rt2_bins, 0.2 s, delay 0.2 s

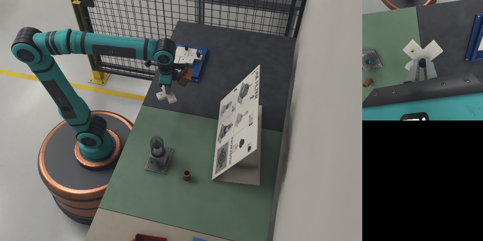R 474 83 987, 0 -1 -100, -14 99 -1, 17. Base. Camera 899 -1000 2285, -20 57 -80, 96 28 -4

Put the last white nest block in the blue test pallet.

0 135 170 128 128 128 103 253 128 128 128
